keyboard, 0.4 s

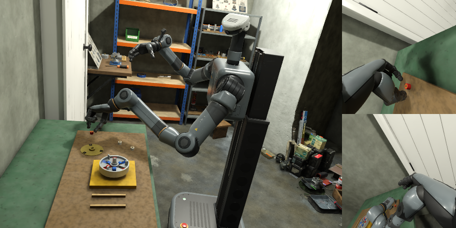R -117 297 1467, -2 38 -92, -100 5 4, 96, tips 17 -13 122, 29 106 124, 6 107 125, -18 107 121. L -292 597 1166, -32 87 -38, 90 15 -40, 15, tips 17 -24 123, 25 -68 125, 6 -44 75, -13 -40 66. Camera 648, 5 38 92, 99 -13 0

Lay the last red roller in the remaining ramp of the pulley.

L> a1 f12 x3 thumb 0 -3 0 index -1 4 -1
